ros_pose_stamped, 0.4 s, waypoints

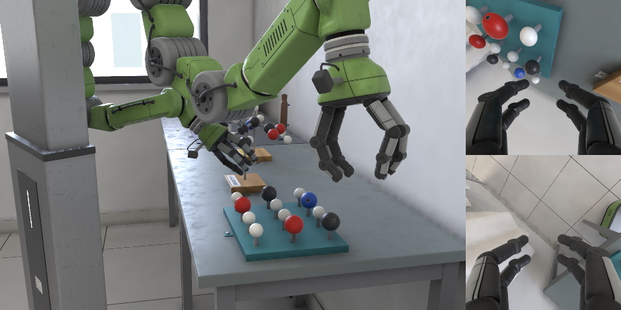R 64 -728 266, -1 -25 -97, -20 95 -24, 46, tips 18 -31 147, 18 31 146, -18 30 146, -18 -30 146. L 328 -197 107, 45 -63 -64, 44 78 -46, 46, tips 18 31 147, 18 -31 147, -18 -31 147, -18 31 147. Base. Camera -464 -1068 444, 63 73 -26, 76 -65 0
right_pose: {position: {x: 0.0636, y: -0.7281, z: 0.2658}, orientation: {x: 0.097, y: -0.988, z: 0.123, w: 0.017}}
right_gripper: {position: 0.0462}
right_thumb: {thumb_x: 0.0184, thumb_y: -0.0312, thumb_z: 0.1468}
right_index: {index_x: 0.0184, index_y: 0.0310, index_z: 0.1463}
right_middle: {middle_x: -0.0184, middle_y: 0.0302, middle_z: 0.1461}
right_ring: {ring_x: -0.0184, ring_y: -0.0302, ring_z: 0.1461}
left_pose: {position: {x: 0.3276, y: -0.1971, z: 0.1070}, orientation: {x: 0.142, y: 0.893, z: -0.303, w: 0.300}}
left_gripper: {position: 0.0461}
left_thumb: {thumb_x: 0.0184, thumb_y: 0.0312, thumb_z: 0.1468}
left_index: {index_x: 0.0184, index_y: -0.0308, index_z: 0.1467}
left_middle: {middle_x: -0.0184, middle_y: -0.0309, middle_z: 0.1467}
left_ring: {ring_x: -0.0184, ring_y: 0.0309, ring_z: 0.1467}
base: {forward: 0.0000, left: 0.0000, turn_left: 0.000}

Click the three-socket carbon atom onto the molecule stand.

right_pose: {position: {x: 0.0637, y: -0.7281, z: 0.2655}, orientation: {x: 0.097, y: -0.988, z: 0.122, w: 0.017}}
right_thumb: {thumb_x: 0.0184, thumb_y: -0.0314, thumb_z: 0.1468}
right_index: {index_x: 0.0184, index_y: 0.0318, index_z: 0.1467}
right_middle: {middle_x: -0.0184, middle_y: 0.0309, middle_z: 0.1457}
right_ring: {ring_x: -0.0184, ring_y: -0.0309, ring_z: 0.1457}
left_pose: {position: {x: 0.3214, y: -0.2560, z: 0.0650}, orientation: {x: 0.224, y: 0.879, z: -0.295, w: 0.301}}
left_gripper: {position: 0.0464}
left_thumb: {thumb_x: 0.0184, thumb_y: 0.0314, thumb_z: 0.1468}
left_index: {index_x: 0.0184, index_y: -0.0311, index_z: 0.1467}
left_middle: {middle_x: -0.0184, middle_y: -0.0311, middle_z: 0.1467}
left_ring: {ring_x: -0.0184, ring_y: 0.0311, ring_z: 0.1467}
base: {forward: -0.0001, left: 0.0000, turn_left: 0.000}
